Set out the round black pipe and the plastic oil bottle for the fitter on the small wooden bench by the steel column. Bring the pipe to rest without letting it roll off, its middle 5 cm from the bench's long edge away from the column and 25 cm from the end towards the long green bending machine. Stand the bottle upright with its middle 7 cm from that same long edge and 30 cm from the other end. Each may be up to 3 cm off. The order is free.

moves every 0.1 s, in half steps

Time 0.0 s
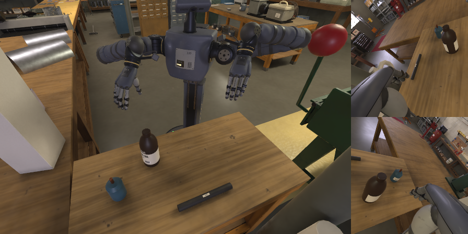C542 R450608400500600500460500408096t515488623i521606624m504606625r487607622l472604602e403587474 L556597401500600500539500592096t515512623i521394624m504394625r487393622l472396602e639565453

hold
R500496500 L500496500
R500486500e500486500 L500486500e500486500
R500472500e500472500 L499472502e500472500
R499458502e500460500 L499460502e500460500
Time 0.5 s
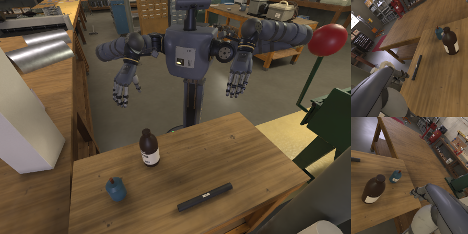C542 R449605400500600500460500408096t515488623i521606624m504606625r487607622l472604602e403584474 L556594401500600500539500592096t515512623i521394624m504394625r487393622l472396602e639562453

R499450502e500454500 L499450502e499454502
R500450500e501454498 L500450500e499454502
R500458500e501458498 L500458500e500458500
R500458500e500458500 L501458498e500458500
R500458500e500458500 L500458500e500458500
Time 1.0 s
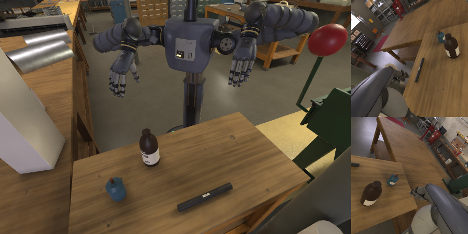C542 R449592400500600500460500408096t515488623i521606624m504606625r487607622l472604602e403572474 L555582401500600500539500592096t515512623i521394624m504394625r487393622l472396602e639549453

R500458500e500458500 L500458500e500458500
R499460502e500460500 L499460502e500460500
R499462502e500462500 L500462500e500462500
R500464500e500462500 L500462500e500462500
R500462500e500460500 L500460500e500460500
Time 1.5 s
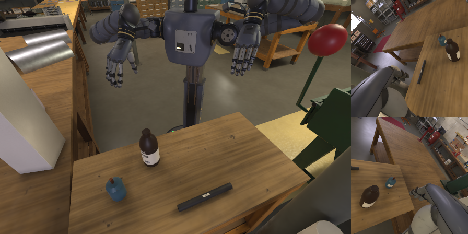C542 R449581400500600500460500408096t515488623i521606624m504606625r487607622l472604602e403561474 L555571401500600500539500592096t515512623i521394624m504394625r487393622l472396602e639538453

R500460500e500460500 L500460500e500460500
R500462500e500462500 L500462500e500462500
R500470500e500468500 L500472500e503470499
R500484500e497480501 L500484500e503482497
L500496500
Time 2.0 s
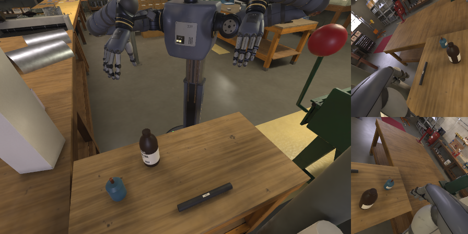C542 R449573400500600500460500408096t515488623i521606624m504606625r487607622l472604602e403552474 L556562401500600500539500592096t515512623i521394624m504394625r487393622l472396602e639530453

hold
hold
hold
L499500502
L495516498501500507500
L488538488503498514500
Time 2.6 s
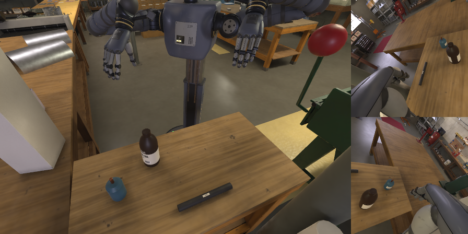C542 R449573400500600500460500408096t515488623i521606624m504606625r487607622l472604602e403552474 L555563401500600500539500592096t515512623i521394624m504394625r487393622l472396602e640532452

L481562479503496523500
L477578473507496529500
L470586469507496534500
L466586468507494534500
L460586467507494534500
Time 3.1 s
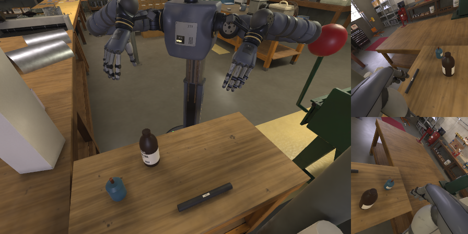C542 R450573400500600500460500408096t515488623i521606624m504606625r487607622l472604602e403552474 L548582395475597505535505593096t515512623i521394624m504394625r487393622l472396602e641559446

L455584467507492534500e487588494
L452582466507492534500
L448580464505492533500
L446578463506492531500
L444576464506492531500
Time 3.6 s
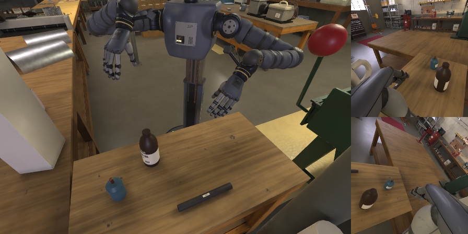C542 R450573400500600500460500408096t515488623i521606624m504606625r487607622l472604602e403552474 L532606385443582509527508596096t515512623i521394624m504394625r487393622l472396602e634586445

L438574466507492529500
L436572467508490527500
L433570469508490527500
L432570470506490527500
L430566470506490527500
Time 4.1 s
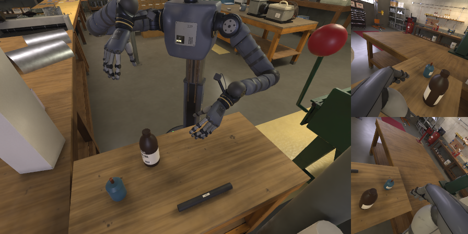C542 R449573400500600500460500408096t515488623i521606624m504606625r487607622l472604602e403552474 L516623377425565510518506598096t515512623i521394624m504394625r487393622l472396602e617612446

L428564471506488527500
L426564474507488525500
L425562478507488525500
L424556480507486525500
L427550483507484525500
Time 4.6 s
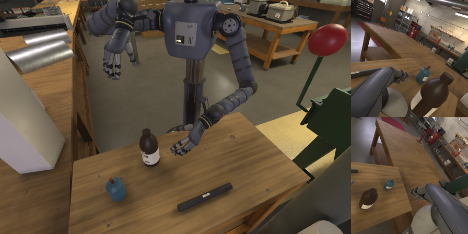C542 R449573400500600500460500408096t515488623i521606624m504606625r487607622l472604602e403552474 L493641370410543504506503600096t515512623i521394624m504394625r487393622l472396602e594627449

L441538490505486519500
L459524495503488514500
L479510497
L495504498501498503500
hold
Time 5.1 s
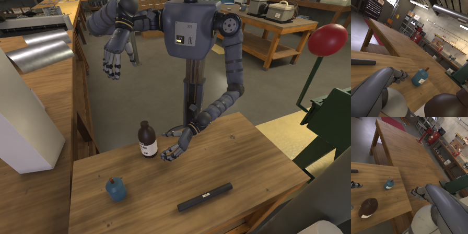C542 R449573400500600500460500408096t515488623i521606624m504606625r487607622l472604602e403552474 L482646368405532498498500600096t515512623i521394624m504394625r487393622l472396602e582632452

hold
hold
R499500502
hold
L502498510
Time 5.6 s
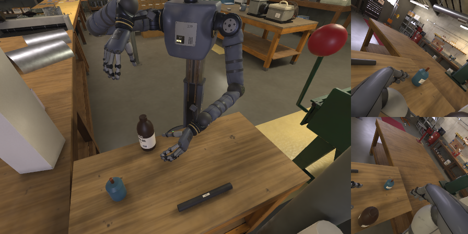C542 R449573400500600500460500408096t515488623i521606624m504606625r487607622l472604602e403552474 L483647368405532498498500600096t515512623i521394624m504394625r487393622l472396602e582632452

L506500527500500504500
L508500547501502507500
L504500565501504507500
L486502566499506506500
L453510543499504506500
